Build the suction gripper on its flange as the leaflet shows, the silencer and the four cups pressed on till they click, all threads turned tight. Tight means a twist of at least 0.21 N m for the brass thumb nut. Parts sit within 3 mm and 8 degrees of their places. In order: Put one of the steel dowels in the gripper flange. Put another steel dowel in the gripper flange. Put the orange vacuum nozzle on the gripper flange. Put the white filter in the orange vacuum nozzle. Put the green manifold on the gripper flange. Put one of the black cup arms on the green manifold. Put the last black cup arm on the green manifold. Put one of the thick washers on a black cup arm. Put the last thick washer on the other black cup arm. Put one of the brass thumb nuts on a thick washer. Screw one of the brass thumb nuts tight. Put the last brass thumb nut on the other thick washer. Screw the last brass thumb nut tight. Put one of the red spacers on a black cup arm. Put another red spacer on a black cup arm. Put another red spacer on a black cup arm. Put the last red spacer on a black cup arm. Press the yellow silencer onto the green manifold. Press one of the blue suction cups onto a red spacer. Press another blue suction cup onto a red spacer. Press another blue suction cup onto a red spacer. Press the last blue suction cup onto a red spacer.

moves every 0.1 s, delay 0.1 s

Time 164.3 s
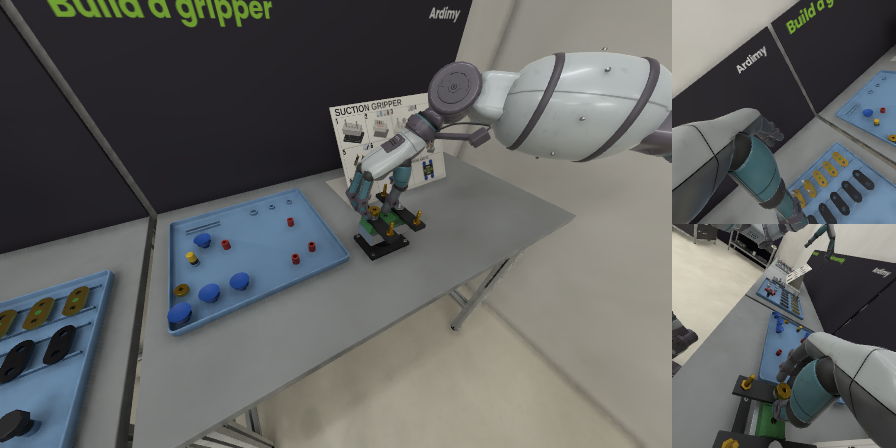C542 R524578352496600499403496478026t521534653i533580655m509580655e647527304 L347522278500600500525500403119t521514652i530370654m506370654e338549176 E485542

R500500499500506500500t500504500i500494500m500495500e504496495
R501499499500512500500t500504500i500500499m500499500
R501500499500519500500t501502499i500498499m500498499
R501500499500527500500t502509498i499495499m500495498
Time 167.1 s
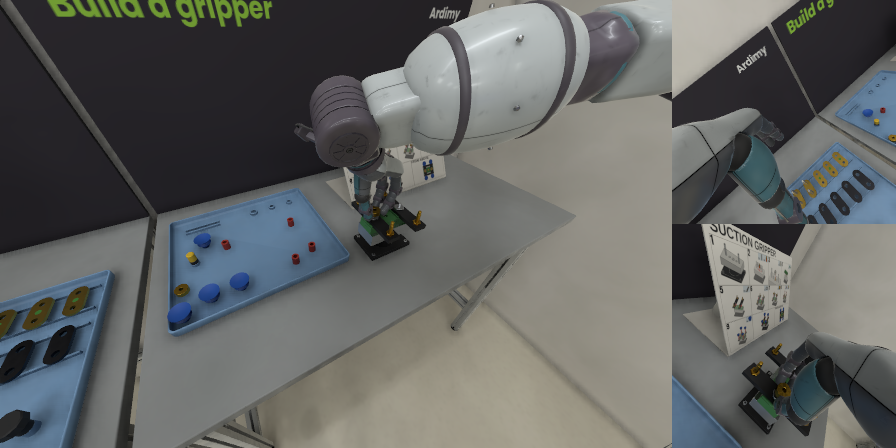C542 R524578351503600503573495568019t521538653i534577655m509577654e613501326 L347522278500600500525500403119t521514652i530370654m506370654e338549176 E485542

R500500500500480500500
R501500499500469500500t500499500i500501500e533507482
R502500499500460500500i500501500m500501500e545510473
R502500499500454501500t500496500i500504500m500504500
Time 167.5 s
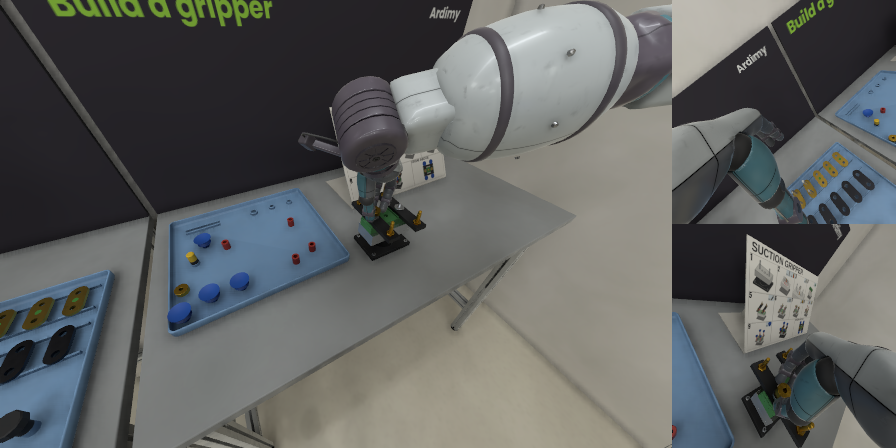C542 R524578351503600504538496592023t521536653i534579655m508578654e625503319 L347522278500600500525500403119t521514652i530370654m506370654e338549176 E485542

R502499499500452501500t500496499i500504499e559526460
R502499499501453502500t500497500m500504500
R502500500501455502500t500499500i500502500m500502500e547527459
R502500501500458502500
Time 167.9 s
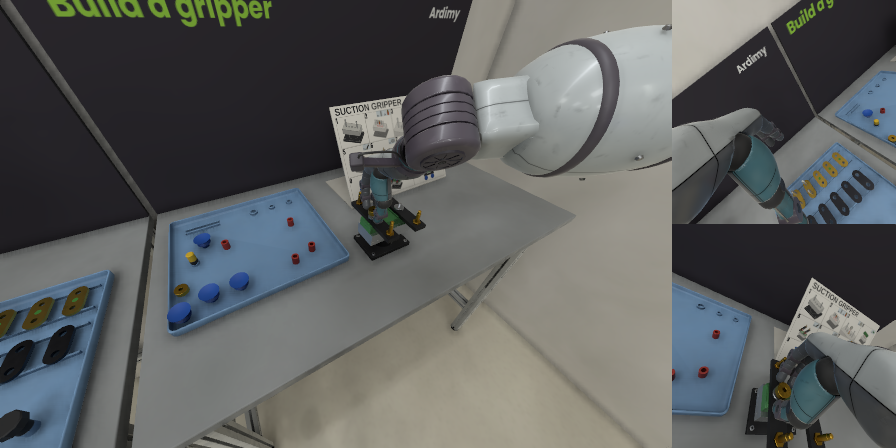C542 R524578351500600504471496595030t520532653i534583654m508583654e646513303 L347522278500600500525500403119t521514652i530370654m506370654e338549176 E485542

R501499501500461502500t501500500
R501500501500464502500
R502501502500466502500i500499500e511511486
R501500502499467501500m501500500
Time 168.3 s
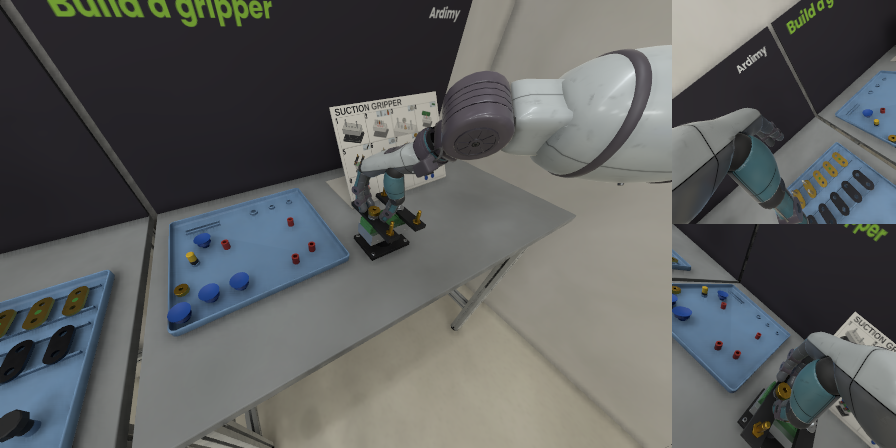C542 R524578351498600504425496566030t521533653i534584655m508583654e654520295 L347522278500600500525500403119t521514652i530370654m506370654e338549176 E485542

R501499502499468501500e502511500
R500500502499467501500
R500501502499466501500e495515511
R500501502499466501500
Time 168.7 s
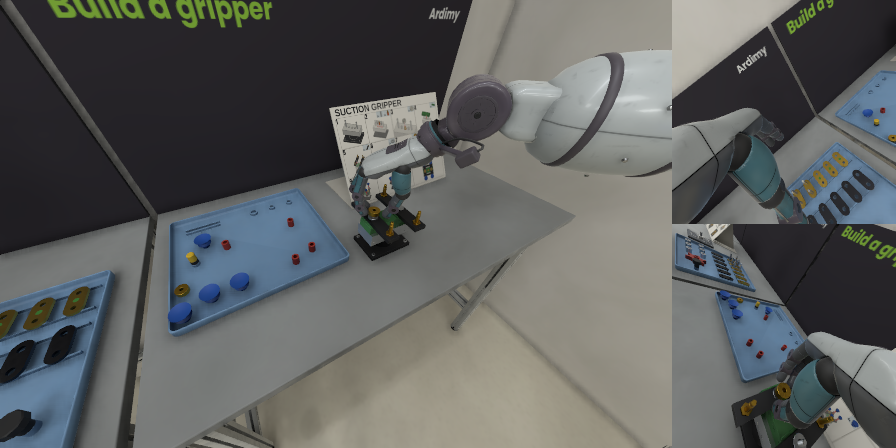C542 R524578351496600502403496522030t521533653i534583655m509583654e653525297 L347522278500600500525500403119t521514652i530370654m506370654e338549176 E485542

R500502501499467500500
R499500501499470500500
R499500501499476500500
R499500501499487500500
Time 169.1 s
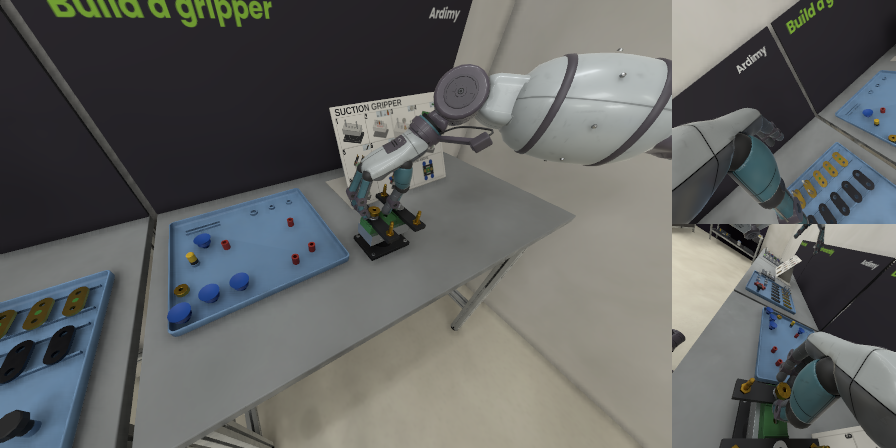C542 R524578352495600500402495479030t521533653i534583655m509583654e648527304 L347522278500600500525500403119t521514652i530370654m506370654e338549176 E485542

R500500500
hold
hold
R500500500499502499500t500502500i500497500m500497500
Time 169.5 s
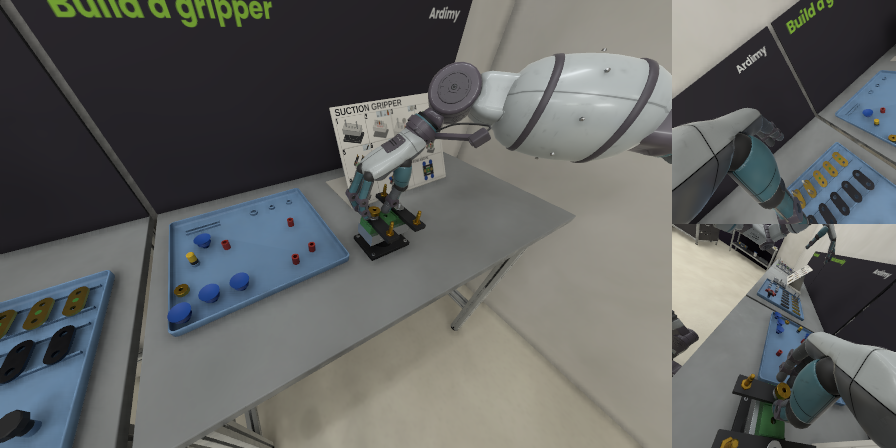C542 R524578352495600499403495476030t521533653i534583655m509583654e647527305 L347522278500600500525500403119t521514652i530370654m506370654e338549176 E485542

R500501500499503499500t500504500i500495500m500495500
R500500500500504500500i500495500
R500500499500506500500t500503501i500494500m500495500
R501500499500512500500t500503501i500499500m499500500e508495490
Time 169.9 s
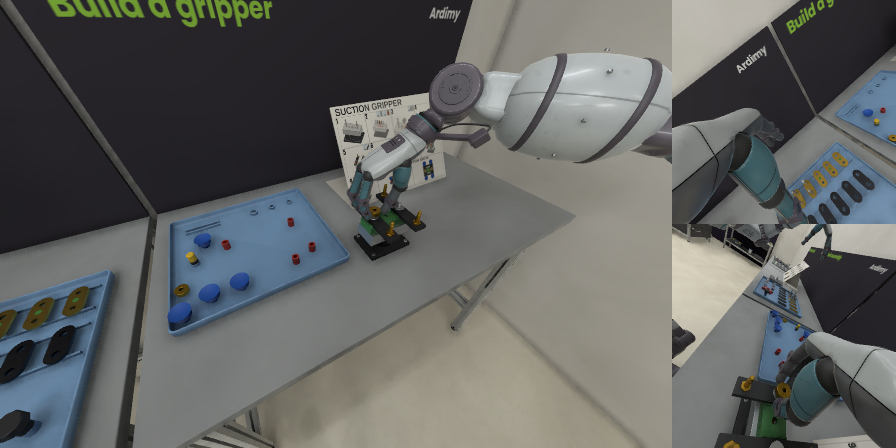C542 R524578351496600499402496482022t521536653i534579655m509579655e648527304 L347522278500600500525500403119t521514652i530370654m506370654e338549176 E485542

R501500500500519500500t500499500i500498499m500499499
R501500500501527501500t501506498i499496498m499496498
R501500499501532501500t501512496i498492497m500492497
R501499498500534501500t502516495i498490497m499491497
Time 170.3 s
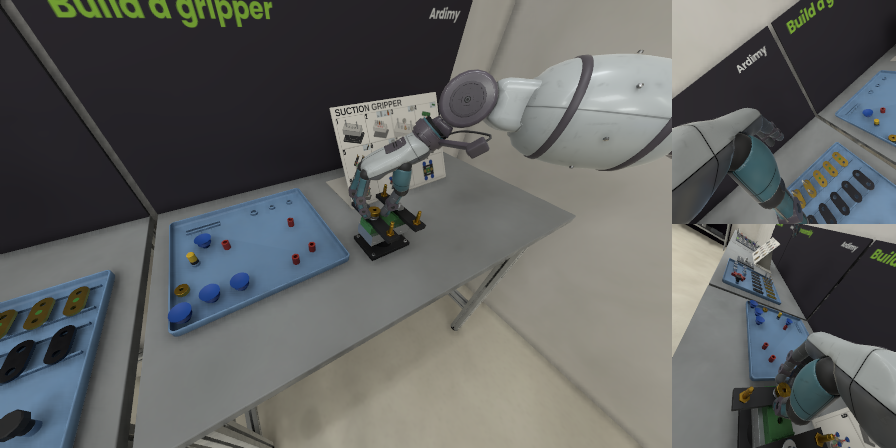C542 R524579351496600500402496519019t521538653i534578654m509578654e653526298 L347522278500600500525500403119t521514652i530370654m506370654e338549176 E485542

R500499499500534500500
R500499499501534500500e504493493
R500499499501534500500
R500499499501535500500
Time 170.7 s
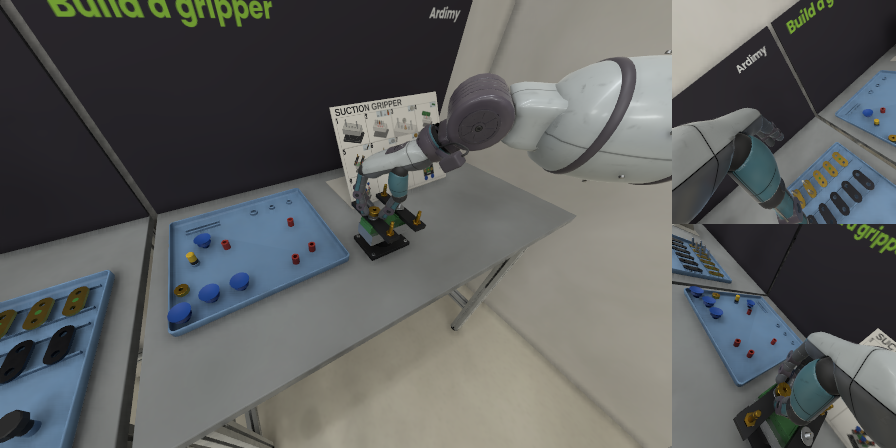C542 R524578351497600502423496564018t521539652i534577654m508577654e655524295 L347522278500600500525500403119t521514652i530370654m506370654e338549176 E485542

R500499499501536500500i498490497
R500499499500538500500
R499499499500541500500
R499499499500544499500
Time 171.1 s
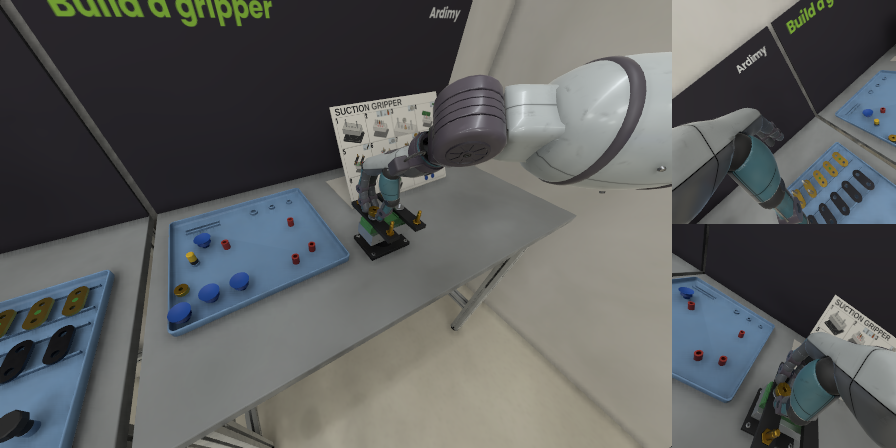C542 R524578351497600503470496595018t521539652i534577654m508577654e648521302 L347522278500600500525500403119t521514652i530370654m506370654e338549176 E485542

R499499500500548498500e453476544
R499500500500551498500
R498500500500552498500e439478545
R498500500499548498500e440467534
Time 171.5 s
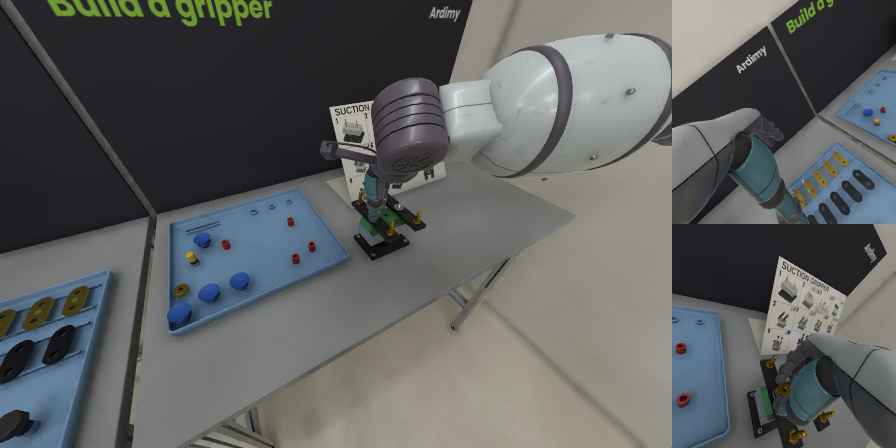C542 R524579351499600504541497591018t521539652i534577654m508576654e627513320 L347522278500600500525500403119t521514652i530370654m506370654e338549176 E485542

R499499500499539497500e450464522
R500499500499527497500e464471512
R500499500500514498500
hold
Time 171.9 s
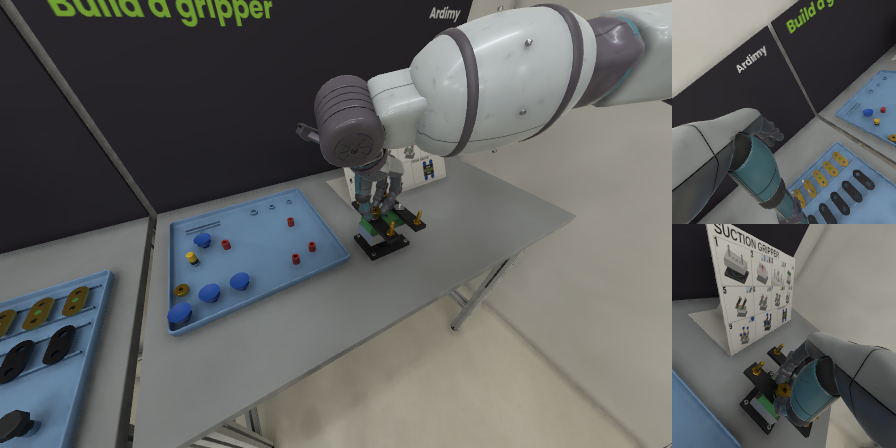C542 R524579351503600503575496566018t521538652i533576654m508576654e613502326 L347522278500600500525500403119t521514652i530370654m506370654e338549176 E485542

Rt501515496
hold
Rt501510498i499494499m500496499
R500499499499498500500t500502500i500499500m500499500
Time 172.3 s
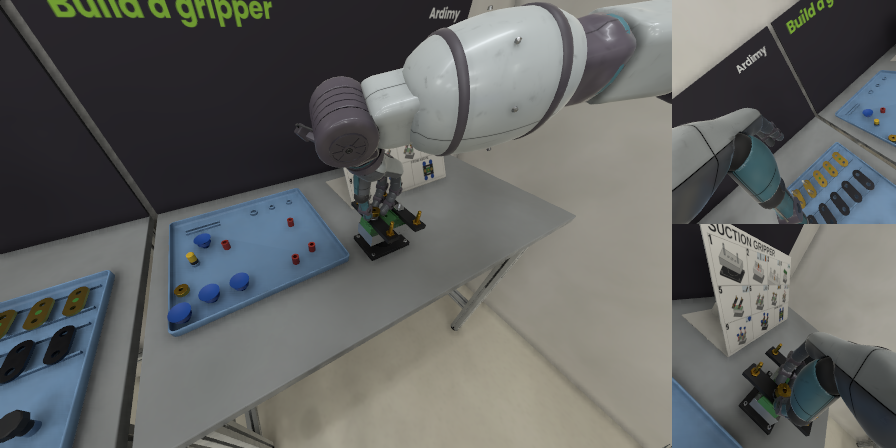C542 R523578351503600503575495566018t521538653i533576654m508576654e612502326 L347522278500600500525500403119t521514652i530370654m506370654e338549176 E485542

R500500499499495500500t501500500i500501500m500501500
R501500499500488500500t500499499
R501500499501478500500t500499499i500501499m500501499e520502488
R501500499500467500500
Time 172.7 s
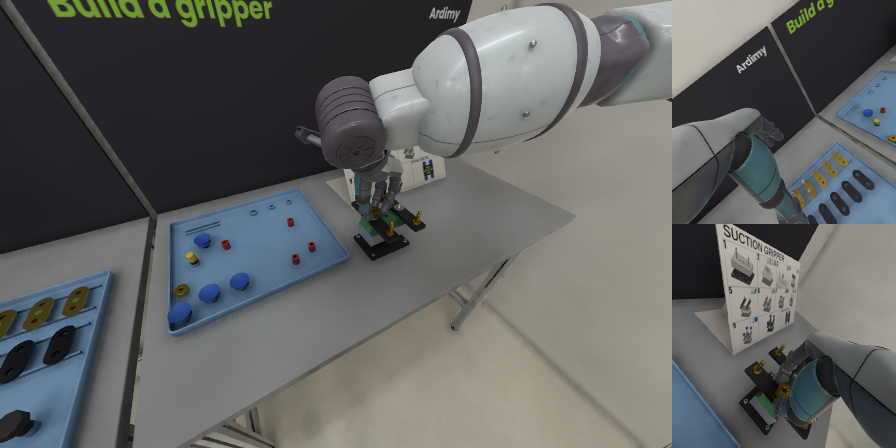C542 R524579351503600503562496579022t521536652i534579655m508578654e617502323 L347522278500600500525500403119t521514652i530370654m506370654e338549176 E485542

R501499499500458500500t500497500i500502500m500503500e547513472
R502499499501453501500i500502500m500503500e556519463
R502500499501451502500t500499500
R503499499500453502500i500502500m500502500e553529457
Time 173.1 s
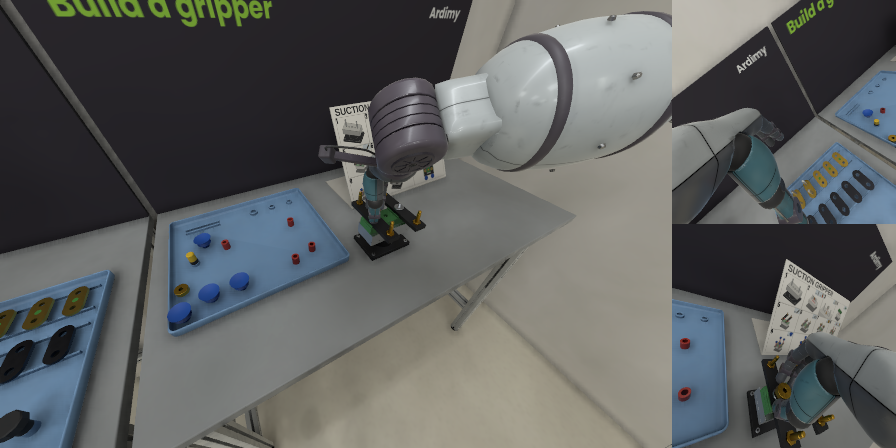C542 R524578351501600504500496600027t521534652i534581654m508581654e638509310 L347522278500600500525500403119t521514652i530370654m506370654e338549176 E485542

R503499500500455501500
R501499501501458502500t500500501e535521465
R501500502500462502500
R501500501500465502500
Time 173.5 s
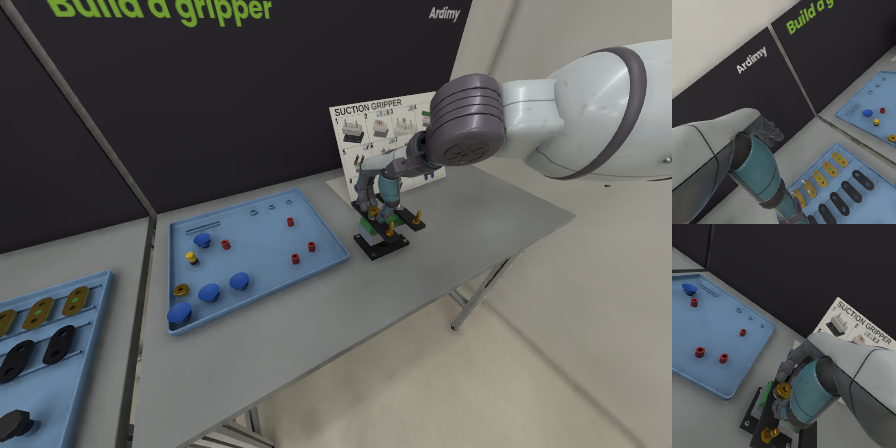C542 R524578351499600504442496581028t521534653i534582654m508582654e652518297 L347522278500600500525500403119t521514652i530370654m506370654e338549176 E485542

R501501501500466502500t500499500m501501500
R501500502499467502500i500501500
R501499503499467501500
R500500503500467501500e496514508
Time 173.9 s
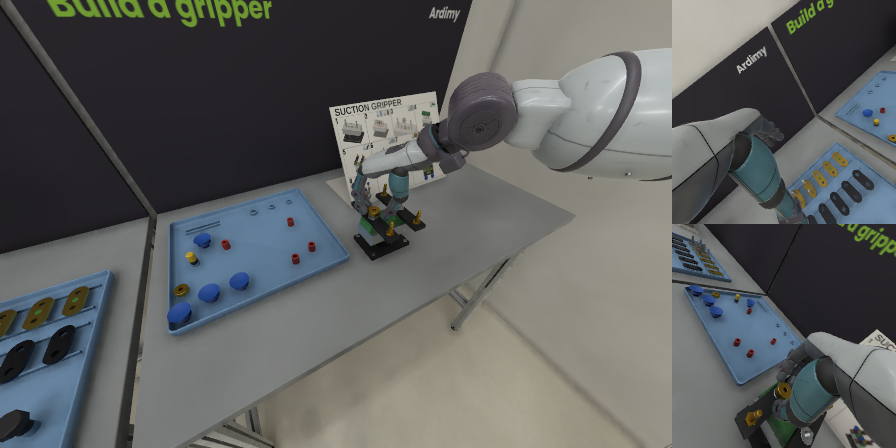C542 R524578351497600502410496543030t521533653i534583654m509583654e654522295 L347522278500600500525500403119t521514652i530370654m506370654e338549176 E485542

R500501502499466501500
R501501501499466500500
R500500502499467500500
R499500501499470500500
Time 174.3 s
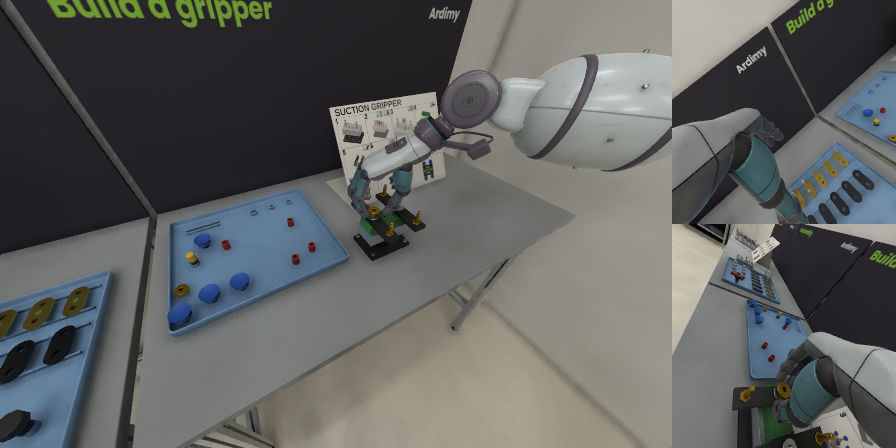C542 R524579351496600501400496495030t521533653i534583654m509583654e650526301 L347522278500600500525500403119t521514652i530370654m506370654e338549176 E485542

R498500501499479500500
R499500500499490500500
R500500500
hold
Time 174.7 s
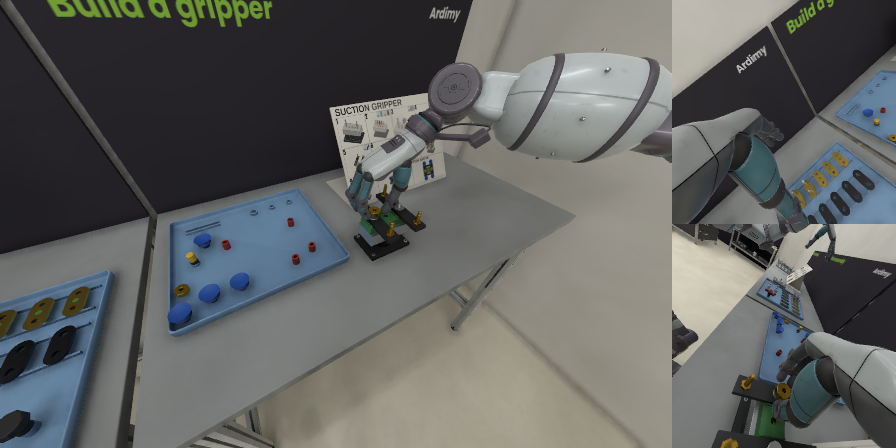C542 R524578351495600499403495476030t521533653i534583654m509583654e647527305 L347522278500600500525500403119t521514652i530370654m506370654e338549176 E485542

hold
R500501500500502500500t500503500i500497500m500498500
R500501500500503500500t500504500i500496500m500496500
R500500500500504500500t500504500i500496500
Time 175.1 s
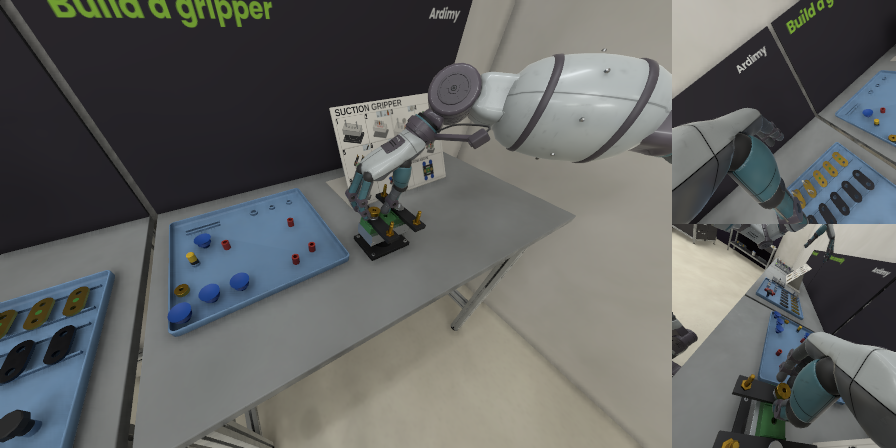C542 R524579352495600499403495478026t521535653i534581654m509581654e647527304 L347522278500600500525500403119t521514652i530370654m506370654e338549176 E485542

R500499500500506500500t500504500i500496500m500496500
R501500499500512500500i500496500m500496500
R501500499500519500500t500499500i500501500m500496500
R501500499500527500500t501503499i499499499m500499499
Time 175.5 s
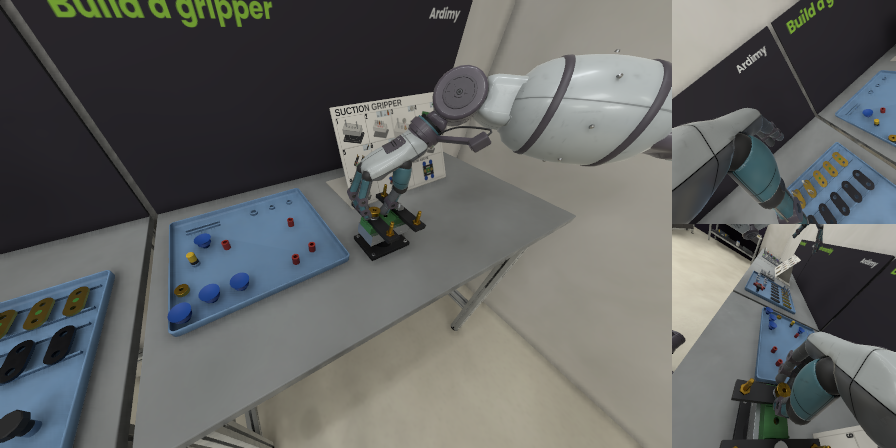C542 R524579351496600500400496496021t521537653i534578655m509578655e650527301 L347522278500600500525500403119t521514652i530370654m506370654e338549176 E485542

R501500499500532500500t502510497i499496498m499496498e515497481
R501499498500534501500t502516496i499492498m499493497
R500499498501534501500t502516496i499491498
R499499499501534500500t501514496m500492497e504495494
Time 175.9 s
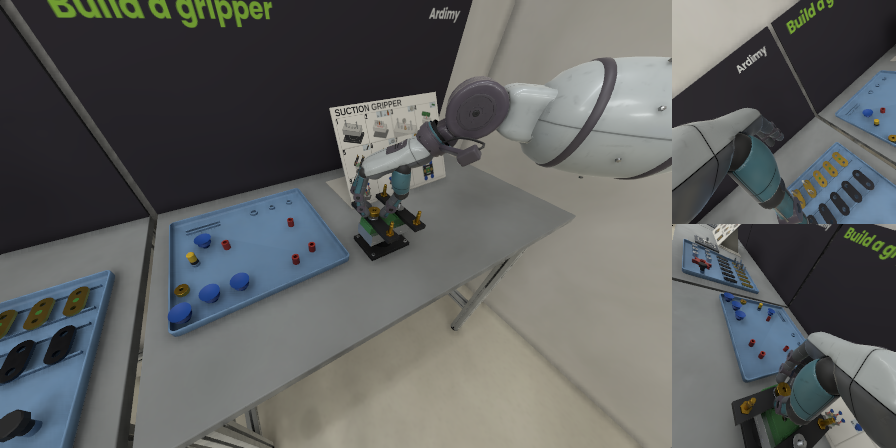C542 R524579351496600501410496543018t521540652i534578654m509578654e655526295 L347522278500600500525500403119t521514652i530370654m506370654e338549176 E485542

R499499499500534500500
R499499499500535500500t502514496
R499499499501536500500
R499500499501538500500
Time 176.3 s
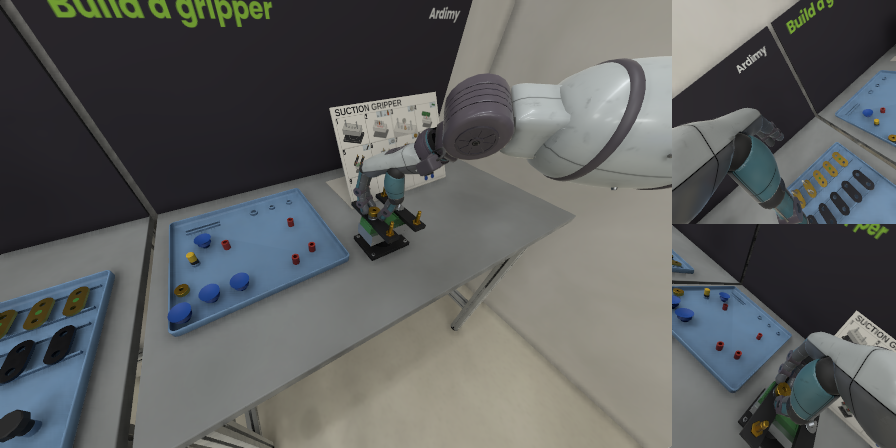C542 R524579351497600503443496582018t521540653i534578654m509578654e653524297 L347522278500600500525500403119t521514652i530370654m506370654e338549176 E485542

R499500499501541499500
R498500499500544499500e463482538
R498500500500548499500e454475543
R498500500500551499500
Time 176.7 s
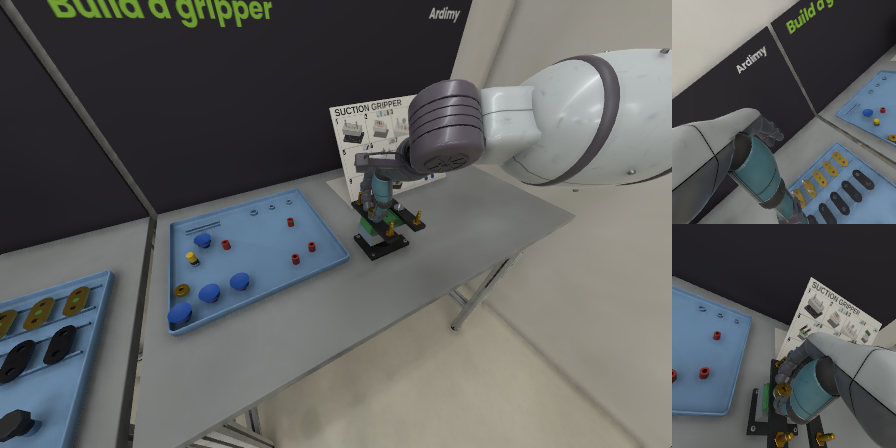C542 R524579351498600504504497600018t521540653i534578654m509578654e639517311 L347522278499600500525500403119t521514652i530370654m506370654e338549176 E485542

R498500501500552498500e438478545
R498500501499548498500e439466534
R498500501499539497500e450458521
R499499501500528497500e463463511
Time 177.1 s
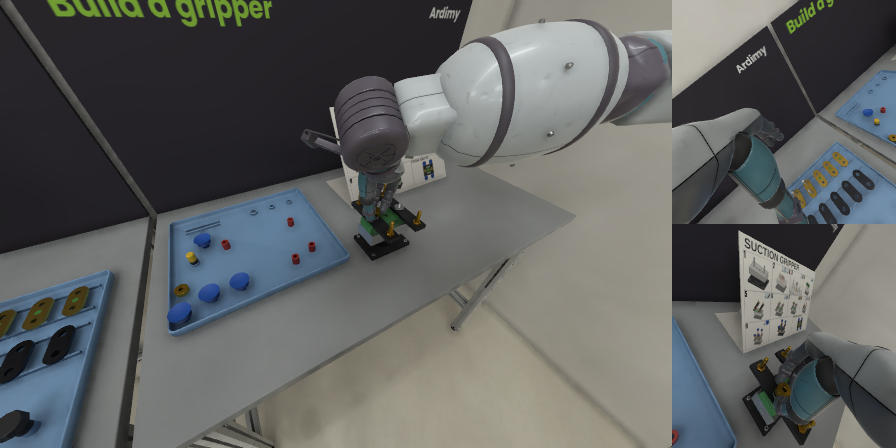C542 R524579351501600503566497575018t521539653i534577654m509578654e617505324 L347522278500600500525500403119t521514652i530370654m506370654e338549176 E485542

R500499501500514498500
hold
hold
hold
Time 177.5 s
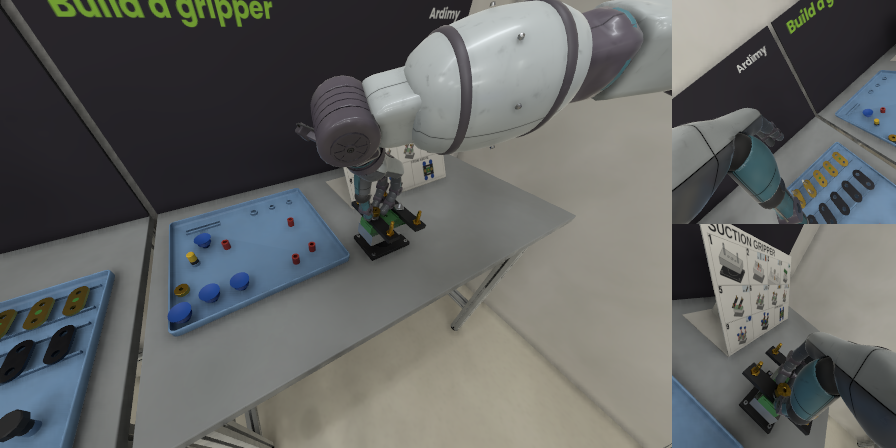C542 R523578351502600503575496566018t521539653i534577654m509577654e612500326 L347522278500600500525500403119t521514652i530370654m506370654e338549176 E485542

R500500501500499499500t501510497i499495498m500496498
R500500501500496499500t500502500i500499500m500499500
R501500501500489500500t500499500i500501500m500501500
R501500500500481500500i500501500e520500489
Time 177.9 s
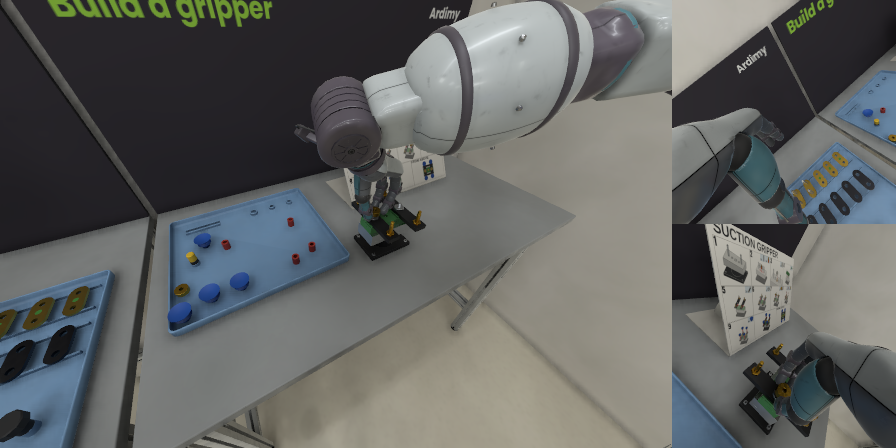C542 R524578351503600503569495572021t520537653i534578654m509578654e614501325 L347522278500600500525500403119t521514652i530370654m506370654e338549176 E485542

R501500499500469500500i500502500m500501500
R501500499500460500500t500500499m500502500e545512474
R502499499500454501500t500497500i500504500m500504500
R503499499500451501500i500503500m500504500e559525459
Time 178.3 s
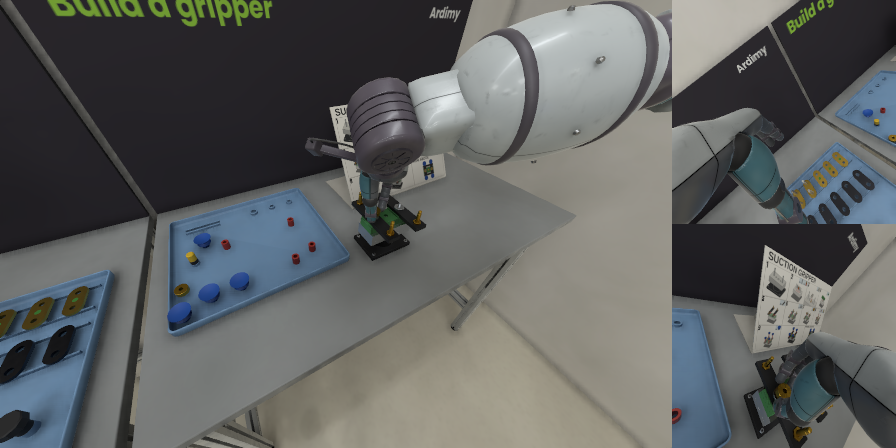C542 R524578351502600503522496597024t521536653i534580654m509580654e631505315 L347522278500600500525500403119t521514652i530370654m506370654e338549176 E485542

R503500499501452501500m500502500
R502500499501454502500i500501500
R501500501500458502500e537524465
R501500502500462502500i500501500
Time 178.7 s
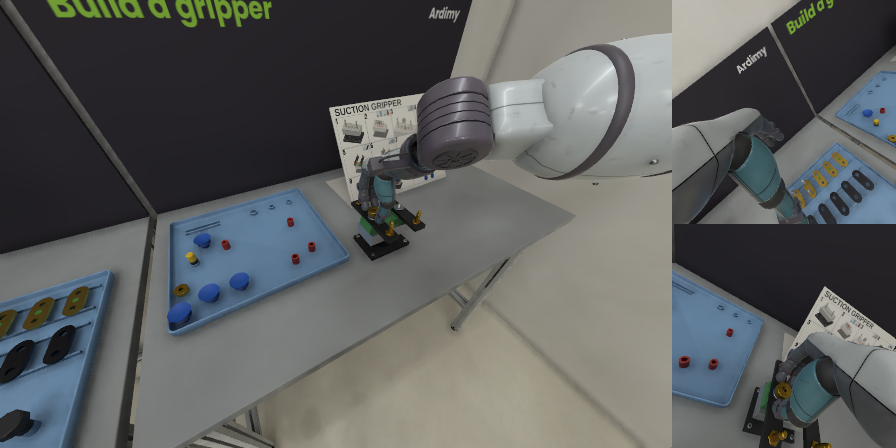C542 R524578351500600504456497590029t521534653i534582654m509583654e649515300 L347522278500600500525500403119t521514652i530370654m506370654e338549176 E485542

R501500501500464502500t501499500m500501500
R502500501500465501500
R501499502500466501500
R500500502499467502500
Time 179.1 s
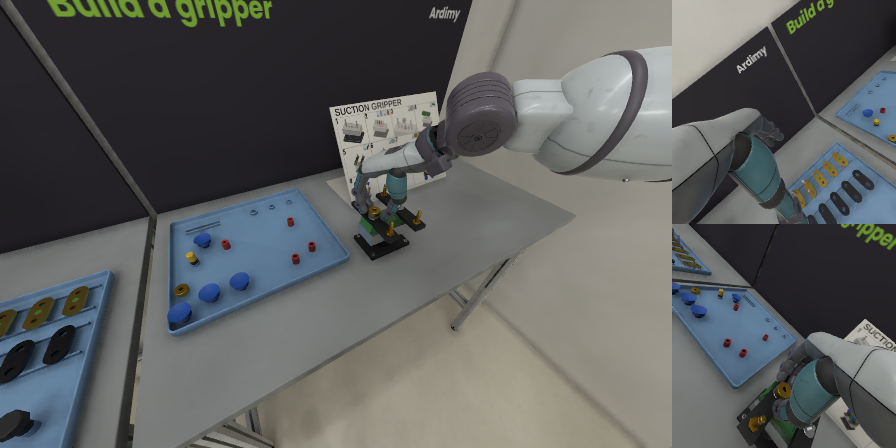C542 R524578351498600503417496556030t521533653i534583654m509584654e654520294 L347522278500600500525500403119t521514652i530370654m506370654e338549176 E485542

R500500502499467501500e499516506
R500500502500466501500
R500501502499465500500
R499500501499466500500
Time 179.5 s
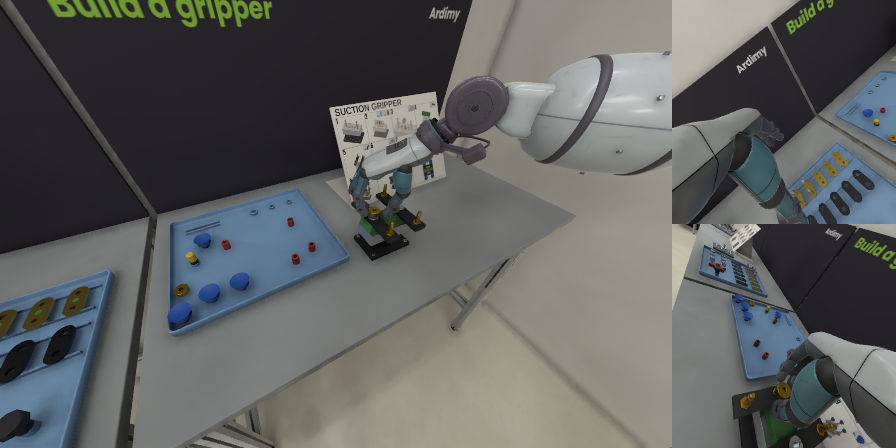C542 R524578351496600501401496509031t521533653i534583654m509584654e652525298 L347522278500600500525500403119t521514652i530370654m506370654e338549176 E485542

R499500501499469500500
R499501501499477500500
R499500500499489500500
R500500500499497500500
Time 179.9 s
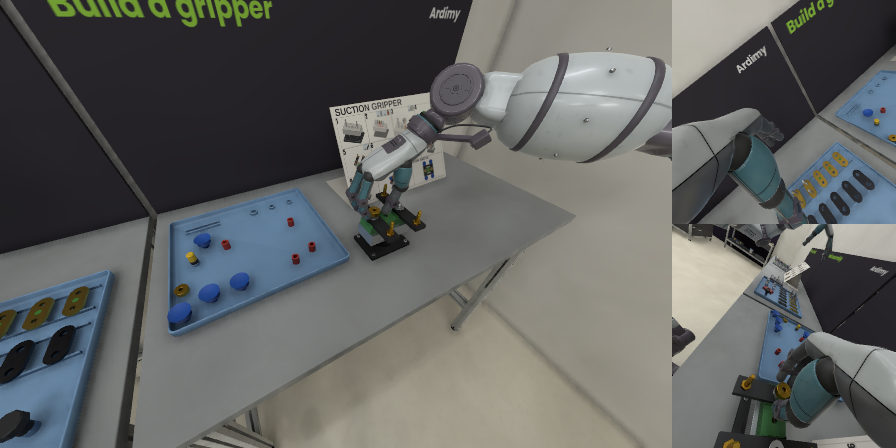C542 R524579351495600499403495476031t521533653i534583654m509584654e647527304 L347522278500600500525500403119t521514652i530370654m506370654e338549176 E485542

hold
R500500500
Rt500503500i500498500m500498500
R500500500500502500500t500505500i500496500m500496500
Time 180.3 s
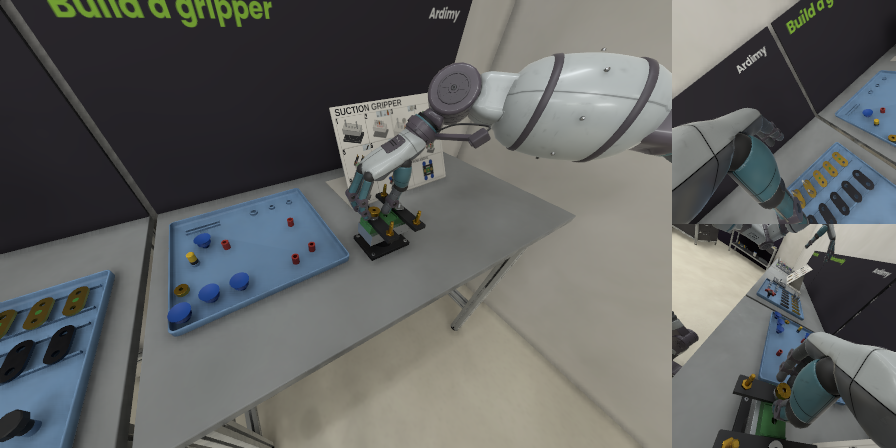C542 R524579352495600499403495476030t521533653i534583654m509583654e647527305 L347522278500600500525500403119t521514652i530370654m506370654e338549176 E485542

R500500500500503500500i500496500
R500500500500504500500t500504500i500496500m500496500
R500500499500508500500t500504500i500495500m500496500
R500500499500515500500t500499500i500501500m500496500e510496488
